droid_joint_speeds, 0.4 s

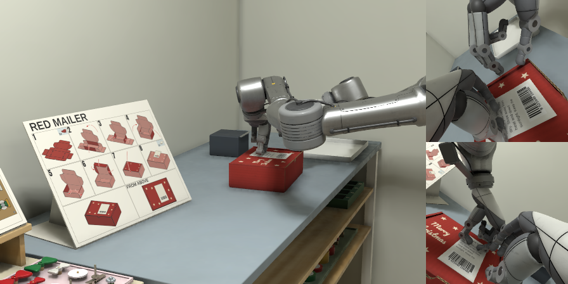R joints 49 47 -60 140 6 -95 83, 575 -102 887, 41 10 -91, 91 3 42, 26, tips 15 30 134, 26 72 135, 7 72 136, -11 43 71. L joints 73 33 -60 93 91 -63 -19, 646 -57 835, 0 -2 -100, -4 100 -2, 4, tips 17 -37 122, 19 -66 122, 7 -47 79, -11 -44 70. Torso joints 569. Camera 222 1728 1259, 30 -93 -21, -95 -31 0

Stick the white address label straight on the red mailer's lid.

[0.03, 0.26, 0.32, -0.27, 1.01, 0.45, -0.18, 0.75, 0.000, 0.000, 0.000, 0.000, 0.000, 0.000, 0.000, 0.000, 0.000, 0.000, 0.000, 0.000, 0.00, 0.00, 0.00, 0.00, 0.00, 0.00, 0.00, 0.98, -0.003, 0.006, 0.002, -0.003, -0.004, 0.001, 0.000, 0.000, -0.007, 0.000, 0.000, -0.003, -0.002]
